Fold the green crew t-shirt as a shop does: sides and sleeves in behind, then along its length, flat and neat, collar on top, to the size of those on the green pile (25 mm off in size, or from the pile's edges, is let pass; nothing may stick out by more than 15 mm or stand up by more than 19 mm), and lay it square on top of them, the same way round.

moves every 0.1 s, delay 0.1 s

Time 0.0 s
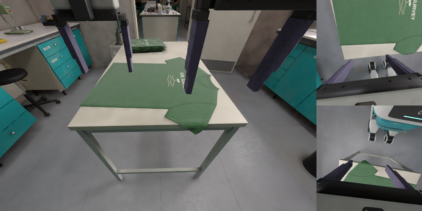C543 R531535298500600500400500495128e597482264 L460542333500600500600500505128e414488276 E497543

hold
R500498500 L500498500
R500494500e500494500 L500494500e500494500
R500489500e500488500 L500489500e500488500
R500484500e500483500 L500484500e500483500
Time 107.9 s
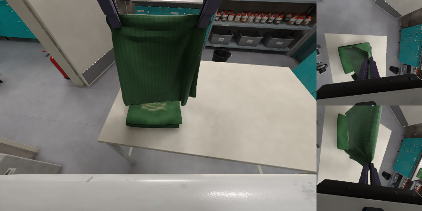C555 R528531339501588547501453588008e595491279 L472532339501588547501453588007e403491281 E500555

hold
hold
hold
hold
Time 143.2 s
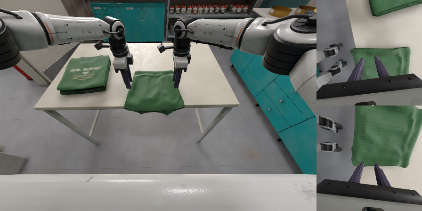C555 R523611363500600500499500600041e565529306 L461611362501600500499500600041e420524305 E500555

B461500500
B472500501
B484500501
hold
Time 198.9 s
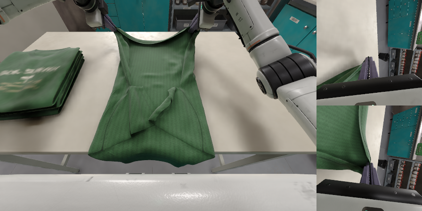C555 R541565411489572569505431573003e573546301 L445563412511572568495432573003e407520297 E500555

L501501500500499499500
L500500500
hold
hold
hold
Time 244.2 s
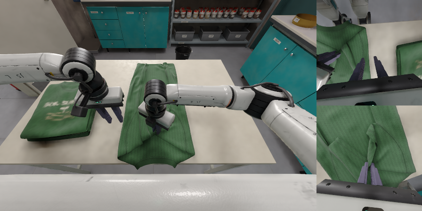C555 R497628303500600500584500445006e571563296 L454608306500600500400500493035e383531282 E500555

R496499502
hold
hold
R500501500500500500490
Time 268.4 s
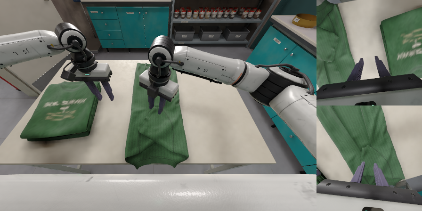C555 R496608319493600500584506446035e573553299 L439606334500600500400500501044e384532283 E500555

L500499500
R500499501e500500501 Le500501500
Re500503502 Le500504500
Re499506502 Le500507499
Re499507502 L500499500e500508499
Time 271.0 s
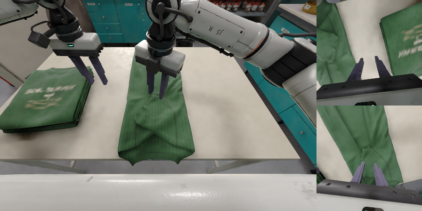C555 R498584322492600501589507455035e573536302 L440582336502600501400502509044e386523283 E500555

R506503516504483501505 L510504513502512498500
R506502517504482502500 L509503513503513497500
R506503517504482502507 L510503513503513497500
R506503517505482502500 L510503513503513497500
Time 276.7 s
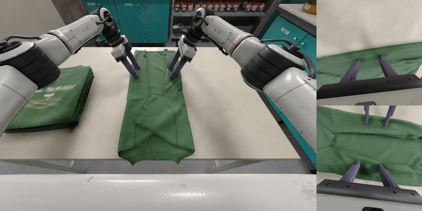C555 R517604376463593501499499600071e562542303 L472604376537593500498501600069e427540304 E500555

R500503496 L500502496500500500500
R501503496 L500502496
R501503496500500500497 L500502495
R500503495 L500503495500500500497
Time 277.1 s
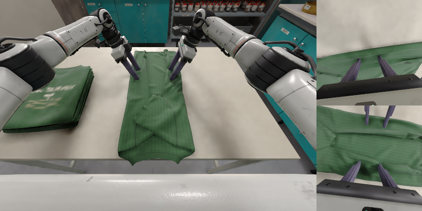C555 R517604374463593501499499600065e565543302 L472604375537593500498500600066e424540303 E500555

R500503495500500500497 L500503495
R500503495 L500502494499500500497
R501504495500500500497 L501503494
R501503494 L500503495499500500497
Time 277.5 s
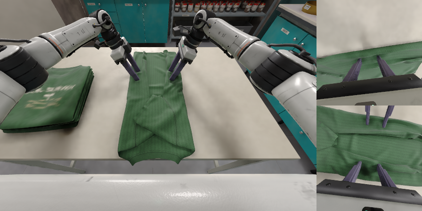C555 R517604372463593501499499600058e569544302 L472604372537593500498500600060e420541302 E500555

R501503495500500500497 L500503495
R500504495 L500503495500501500497
R500504495500500500497 L500503494
R501503494 L500503494499500500497
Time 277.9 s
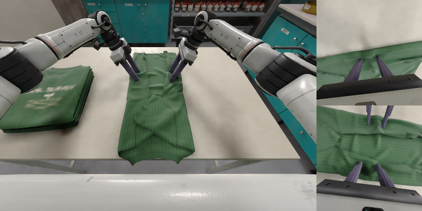C555 R517604370463593501499498600052e573545301 L472604370537593501499500600054e417541302 E500555

R501503494500500500497 L501503494
R501504496 L500503495499500500497
R500504498500500500497
R500504499 L500503499499500500497
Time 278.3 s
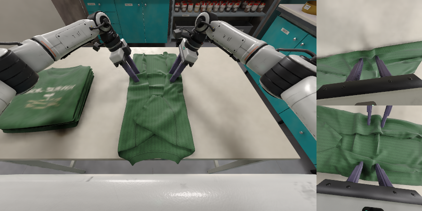C555 R517604368462593502499498600046e576546300 L472604368537593500498500600048e414541301 E500555

R500504500500499499497
L500503500500500500497
R501504501500500500497
L500503500500500500497
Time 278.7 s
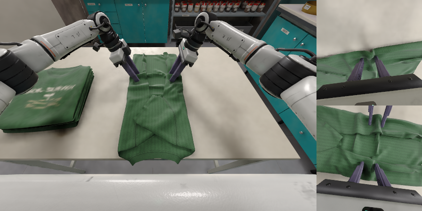C555 R517604368463593501498498600040e576546300 L472604368538593501498500600042e414541301 E500555

R500504501500500500497
L500503500499500501497
R500504500500500499497
L500503500500500500497
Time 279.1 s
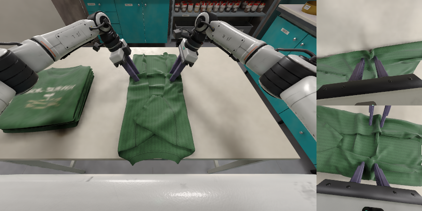C555 R517604368462593501498499600035e576546300 L472604368537593500498500600037e414541301 E500555

R501504501500500500497
L500503500499500500497
R500504501500500500497
L500503500500500500497
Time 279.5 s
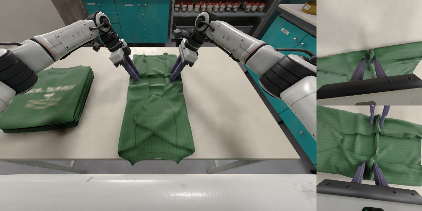C555 R517604368462593500498499600030e575546300 L472604368537593500498501600031e414541301 E500555

R501503500501500499497
L500503500500501500497
R500504501500500500497
L500503500499500501497
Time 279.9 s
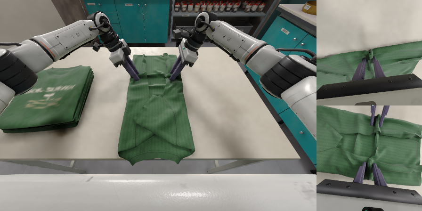C555 R517604368462593501498498600025e576546300 L472604368538593501499500600026e414542301 E500555

R501504500500500500497
L500503501500500500497
R501504501500500499497 L500503500500500500500
L500503500500500500497
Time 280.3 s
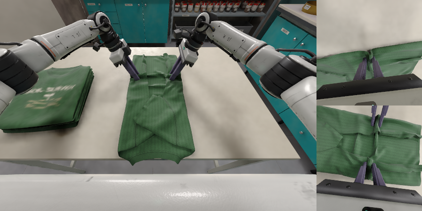C555 R517604368462593501498498600020e576546300 L472604368537593500498500600020e414541301 E500555

R500504500500500499497
L500503500499500500497
R501504500500500500497
L500503501500500501497
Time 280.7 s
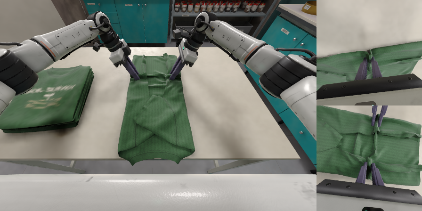C555 R517604368463593501498498600016e576546300 L472604368538593500498501600015e414541301 E500555

R501504501500500500497
L500503500500500500497
R500504500500500499497
L500504500499500500497
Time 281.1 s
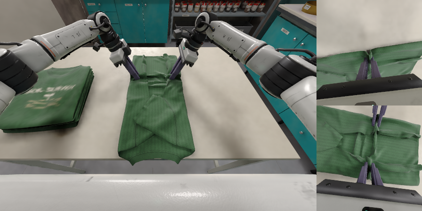C555 R517604368463593501498498600013e576546300 L472604368537593501498500600011e414541301 E500555

hold
R501504500500500500497
hold
hold
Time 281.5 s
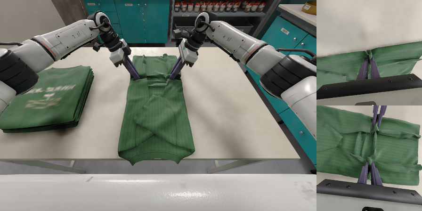C555 R517604368462593502498498600012e576546300 L472604368538593500498501600009e414541301 E500555

R500504500499500499497 L500503500500501500497
R500504501499500499497 L500503501500501500504
R501504502500500500497 L500503502500500501504
R501503502
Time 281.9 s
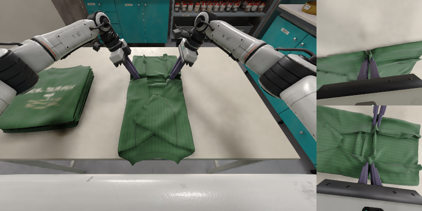C555 R517604368463593501498498600010e576546300 L473604369537593500498500600007e415541301 E500555

hold
hold
hold
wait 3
R501501499 L499500499499500500500
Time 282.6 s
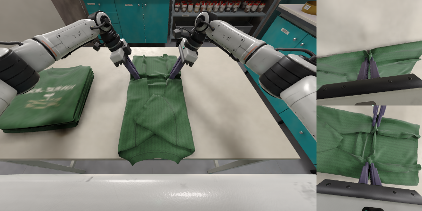C555 R517604368462593501498498600008e575546300 L472604369537593500498500600007e415541301 E500555

R501497496499500499500 L499496496499500499500
R501491492499500499497 L500491492
R500486489 L501486489
R501483485 L500482486
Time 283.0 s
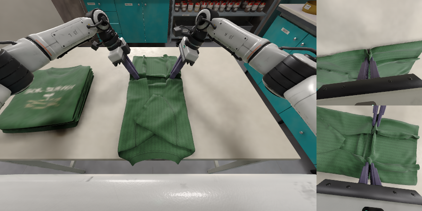C555 R517600365463593501499499600008e579545299 L472601365538593500498501600007e411540299 E500555

R501481483 L500481483
R500480482 L501481481
R500481480 L501481480
R501482478 L501482478
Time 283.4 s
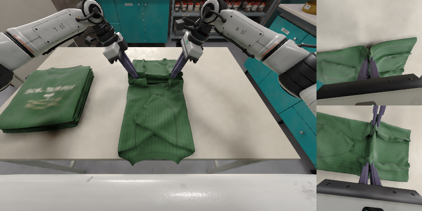C555 R517593358463593501499498600007e585543298 L473593358538593500498501600007e405537297 E500555

R501484477 L501484477
R501491477 L500490477
R501498477 L500498477
R501505476 L501506476
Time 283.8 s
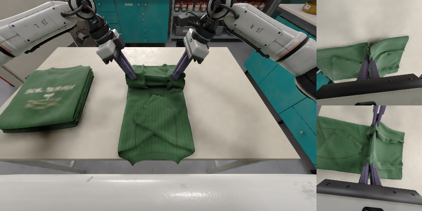C555 R517587346463593501499498600007e594542294 L473588347538593500498501600007e396535292 E500555

R500511476 L501511476
R500514478 L501513478
R501514480 L501514480
R501513483 L500513482
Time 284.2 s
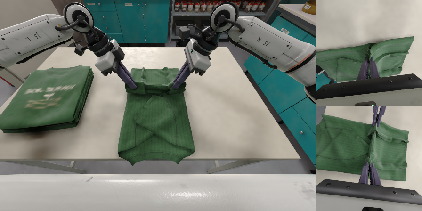C555 R517593337463593501499498600007e600546290 L473593337538593500498501600007e391538288 E500555

R500513485 L500512485
R500512487 L500511488
R501510490 L500509490
R501508493 L500507493
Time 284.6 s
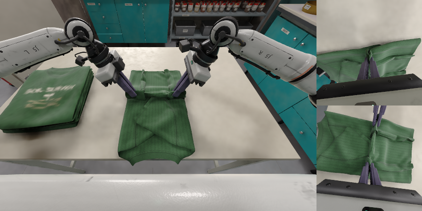C555 R518598331463593501499499600008e603549287 L473598331538593500498501600007e388540286 E500555

R500506495 L500505496
hold
L500501499
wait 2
R500501500499500500511 L500500500499500500511
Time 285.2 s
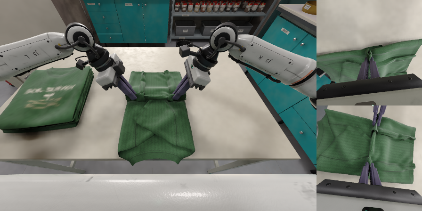C555 R518599330463593501499499600008e603549287 L473599330538593500498501600007e387541286 E500555

R500501499 L500500499
R500500498500500500523 L500500498500501501523
R501499498 L500500498
R501498498 L500498498500500500500
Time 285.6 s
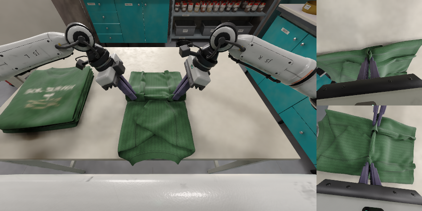C555 R518599329463593501498499600015e603549287 L473599329537593499499502600023e388540286 E500555

R500494499 L500494499
R500489500 L499489500
R501484500 L499484500
R501480500500500500503 L499481500500500500503
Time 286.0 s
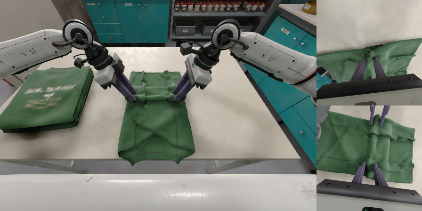C555 R518595329463593500499499600031e604548287 L473595329537593499499502600030e387539285 E500555

R501480500 L498481500
R502483500 L497483501500500500505
R503488502 L497487502e499490500
R503492505500500500508 L497492505500500500506e500493500
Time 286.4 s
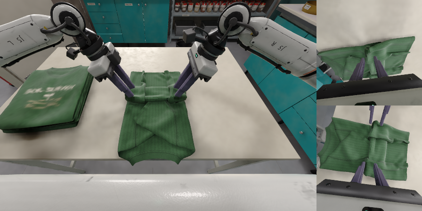C555 R519587329463593500499499600034e604544288 L472587329537593499499501600035e387535285 E500555

R504495515 L496495515
R505496525500500500506 L495497525499500500506
R505498533 L494498533
R505498537500500500504 L495497537501500500504
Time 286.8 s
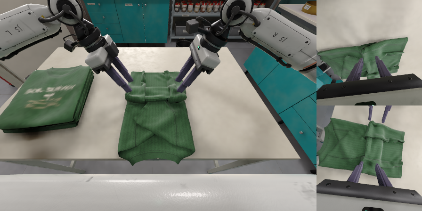C555 R521585337463593500498499600048e600543290 L470585338538593498499502600047e391534289 E500555

R503499535 L497498535
R502500532 L498500532
R501503529 L499504529
R500507527501501500504 L500507526500500500504
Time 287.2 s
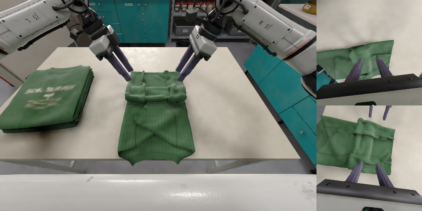C555 R522585352463593499498500600052e591541295 L468585353538593499499502600051e400534295 E500555

R500511525 L501510525
R500513524 L500513524
R500515523 L500516522
R500516521 L500517521
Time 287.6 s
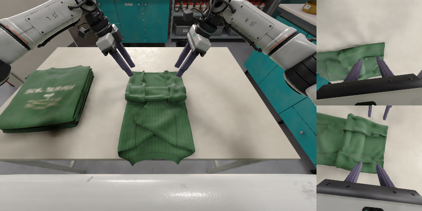C555 R522590363462593500499500600056e582541299 L469590363538593498499503600055e410536299 E500555

R500514516 L500514516
R500511511 L500510510
L500505505
R500501502
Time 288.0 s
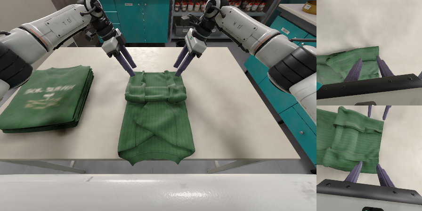C555 R522595369462593500499499600056e577541300 L469595369538593498499503600055e416537301 E500555

R501500501
hold
R500501500500500500497 L500500500501500500497
R500503500 L500502501501499500500
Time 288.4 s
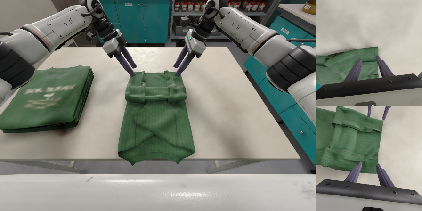C555 R523595370463593500499499600056e577541300 L469595370538593499499501600055e415537301 E500555

R500505500501500501493 L500505501
R499508500501500502500 L501509501500500499500
R499510500500500503500 L503510501501500498494
R497509500500499503500 L504509501501500497500
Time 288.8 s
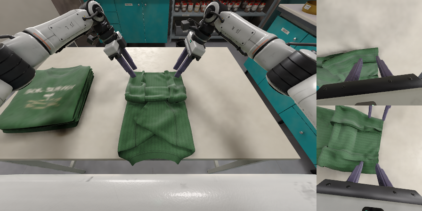C555 R522598369461592501499498600049e578543300 L469598370539592500498501600046e415538301 E500555

R497507500500500503500 L504507500500500497500
R495504500500500503500 L506504500500500497500
R493502500500500503497 L508502501500500497500
R490501500500500503500 L510501500500500497500
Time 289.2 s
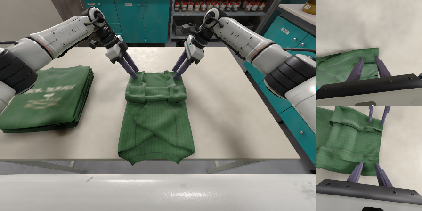C555 R521601370457590501498498600049e578546299 L472601370543590500498501600046e414541300 E500555

R488501500500500503500 L512501500500500497500
R487501500 L513501500500500498500
R488501501500500501500 L512501501500500498500
R487500501 L512500501
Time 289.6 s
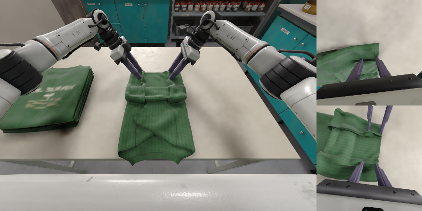C555 R515601370453588501498498600046e575547300 L477601370547589500498501600046e417542301 E500555

R486500501 L513500500
R487500501 L513500500
R488500501 L511500501
R491499500 L508499501
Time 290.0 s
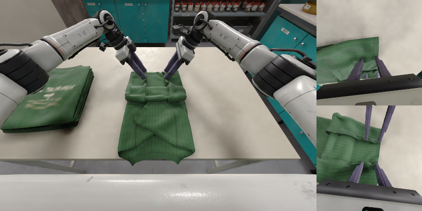C555 R509601370453588501498498600046e571546301 L483601370547588500498501600046e421542302 E500555

R494497500500500500503 L505497501
R497492501 L503492501
R498488502500500500504 L502488501500500500503
R500488502 L499489501
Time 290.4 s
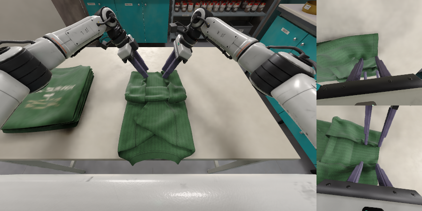C555 R507598371453588501499498600050e569544302 L485598371547588500498501600046e422541302 E500555

R503491502 L496491502500500501506
R508494503500500499500 L491493504500500502500
R513495504500500497505 L487495504500500502504
R515497504500500497500 L484497504500500503500
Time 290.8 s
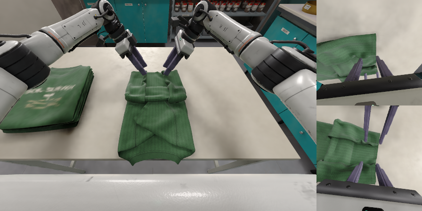C555 R510595372454589501499498600055e569542302 L482595372545589500498501600054e422539303 E500555

R514498504500500497500 L484498505500500503500
R513501505500500497500 L487500504500500503500
R509502504500500497500 L489503504500500503500
R508505504500500497500 L491506504500500503500
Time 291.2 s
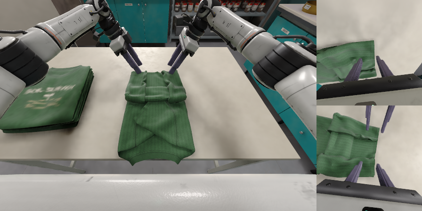C555 R516595374459591501498499600055e568540302 L475595374541591500498501600054e423537303 E500555

R508508504500500497500 L493508503500500503500
R505508503500500497500 L495508502500500503500
R503506502 L496506502
R502503501 L498503501
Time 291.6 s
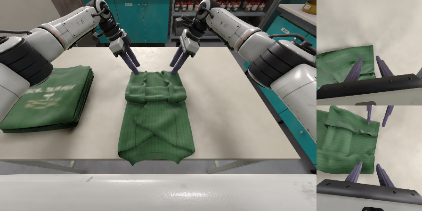C555 R518598375462593501498499600055e565539303 L472598375538593500498501600054e426537303 E500555

hold
hold
hold
R499502499500500498497 L500502499500500502497
R498504498500500497495 L501504498500500503495
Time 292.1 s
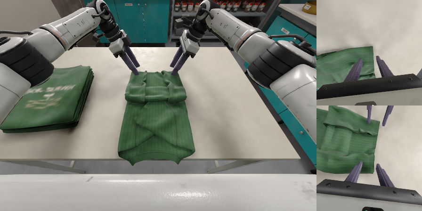C555 R519598375463593501498499600055e565540303 L472598375537593500498501600054e426537303 E500555

R497505498500500496500 L502505497500500504500
R497507497500500496493 L502507496500500504500
R497507497500500495500 L503507496500500505496
R497507497500501495500 L502507496499500505495
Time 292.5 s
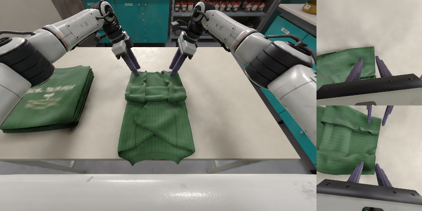C555 R517601374469595501498499600046e563540303 L473601374531595500498500600045e426538303 E500555

R497505497500500496500 L502505497499500504500
R499505498500500497500 L501504498500500503500
L501503499
R499501500500500499497
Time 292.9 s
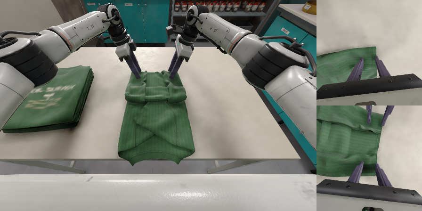C555 R516603373474597501499499600046e562541303 L474603373526597500498501600044e427538304 E500555

R500500500
hold
hold
hold
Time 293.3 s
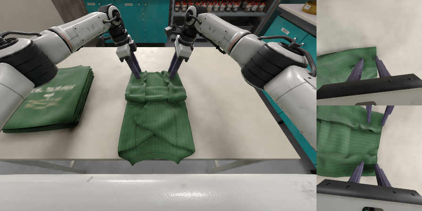C555 R516603373475597501499499600043e562540303 L474603373526597500498501600044e427538304 E500555

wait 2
R500502500 L500501500
R500503500 L500502500
R500503500 L500503500
R500503500
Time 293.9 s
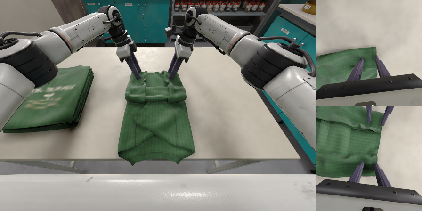C555 R516604373475597501499499600043e562541303 L474604373526597500498501600044e427538304 E500555

L500501500
R500503500 L500502500
hold
R500503500500500500493 L500502500500500500490
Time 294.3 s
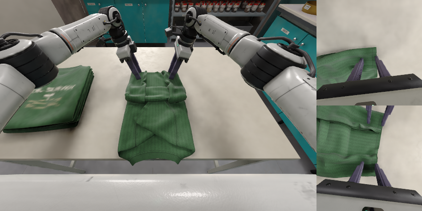C555 R516604373475597501499499600043e562541303 L474604373526597500498501600044e427538304 E500555

L500502500500500500490
L500502500499500500490
R500503500499500500504
L500502500500500500504
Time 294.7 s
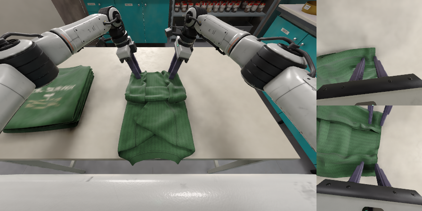C555 R516604373474597501499499600036e561541303 L474605373526597500498501600034e428539304 E500555

hold
R500502500500500500494 L500502500500500500490
R500503500 L500503500499500500490
L500503500499500500490
